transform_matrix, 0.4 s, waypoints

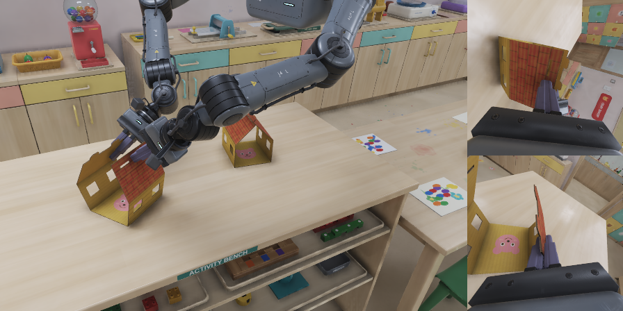R 698 10 887, 87 3 -50, 31 -82 48, 6. L 691 147 948, 28 -74 -61, 22 -57 79, 0. Base. Camera 1028 816 1419, -58 -61 -54, -73 68 3
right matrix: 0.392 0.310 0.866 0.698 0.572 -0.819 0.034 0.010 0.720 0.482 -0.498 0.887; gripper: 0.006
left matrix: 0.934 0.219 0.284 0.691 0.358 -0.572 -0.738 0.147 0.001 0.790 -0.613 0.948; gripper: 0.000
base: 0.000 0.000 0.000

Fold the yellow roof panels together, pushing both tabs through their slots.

right matrix: 0.333 0.259 0.907 0.690 0.733 -0.675 -0.077 0.029 0.592 0.690 -0.415 0.881; gripper: 0.005
left matrix: 0.933 0.228 0.277 0.703 0.359 -0.605 -0.711 0.118 0.005 0.763 -0.647 0.942; gripper: 0.001
